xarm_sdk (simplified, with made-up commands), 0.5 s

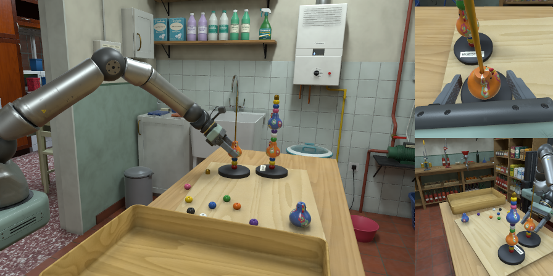R 575 -544 101, 13 -75 -64, -98 -17 0, 78. Camera -515 -803 406, 92 32 -22, 33 -94 2
arm.set_servo_cartesian([574.9, -543.9, 101.0, 179.9, -49.8, -79.9])
arm.set_gripper_position(606)

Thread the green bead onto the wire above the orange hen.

arm.set_servo_cartesian([567.8, -518.4, 106.6, 179.8, -49.8, -80.4])
arm.set_gripper_position(604)
